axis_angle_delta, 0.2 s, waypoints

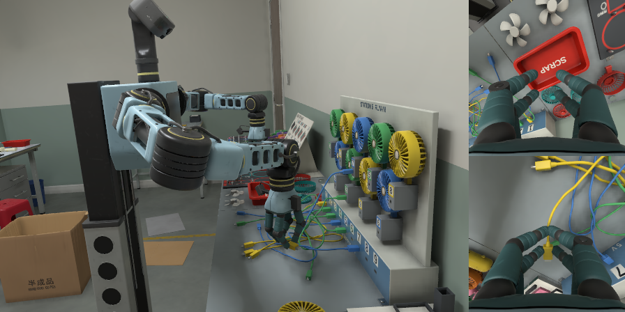R 398 -242 888, 0 1 -100, 78 63 0, 0, tips 18 -2 130, 19 7 131, -19 15 131, -19 -11 131. L 377 320 964, 0 0 -100, 48 88 0, 26, tips 18 21 131, 19 -21 131, -19 -21 131, -19 21 131. Base. Camera 304 -1063 1288, -2 98 -22, 100 0 -7

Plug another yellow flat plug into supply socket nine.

right position: 4.7 -5.2 -0.2; rotation: -0.01 -0.03 1.00 33.5; gripper: 0.0; thumb: 0.0 3.2 -2.5; index: 0.0 -4.5 -4.4; middle: 0.0 -4.6 -3.8; ring: 0.0 4.4 -4.0
left position: 0.0 0.0 0.0; thumb: 0.0 0.0 0.0; index: 0.0 -0.1 0.0; middle: 0.0 0.0 0.0; ring: 0.0 0.0 0.0
base: 0.0 0.0 0.0
